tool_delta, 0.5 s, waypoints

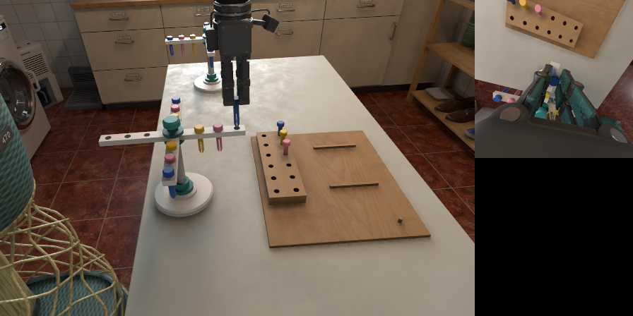R -11 307 601, 0 100 0, 10 0 -100, 17. Base. Camera 573, -2 62 79, 100 2 0

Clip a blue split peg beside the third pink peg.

R499500517500500500483 B500500500
